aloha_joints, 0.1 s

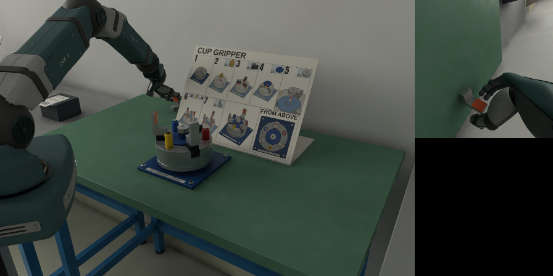R joints -60 58 68 6 -75, 471 655 50, 74 13 -66, -37 89 -25, 44, tips 15 17 124, 24 76 126, 7 76 125. Torso joints 626. Base. Camera 282 -649 505, 21 88 -43, 97 -24 -3
[-1.047, 1.017, 1.186, 0.111, -1.305, 0.45, 0.015, 0.017, 0.124, 0.024, 0.076, 0.126, 0.007, 0.076, 0.125, 0.626, 0.000, 0.000, 0.000]

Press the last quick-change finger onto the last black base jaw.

[-1.047, 1.017, 1.186, 0.111, -1.305, 0.45, 0.015, 0.018, 0.124, 0.024, 0.076, 0.126, 0.007, 0.077, 0.125, 0.626, 0.000, 0.000, 0.000]
